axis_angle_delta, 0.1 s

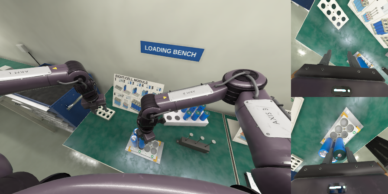R 326 24 168, -5 9 -99, -87 -49 0, 39. L 447 297 236, 0 0 -100, 34 -94 0, 52. Base. Camera 135 6 739, 66 3 -75, 5 -100 0

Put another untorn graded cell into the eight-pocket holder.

right position: 0.0 0.2 -0.6; rotation: -0.10 0.11 -0.99 0.5; gripper: 0.1
left position: 0.0 0.0 0.0
base: 0.0 0.0 0.0
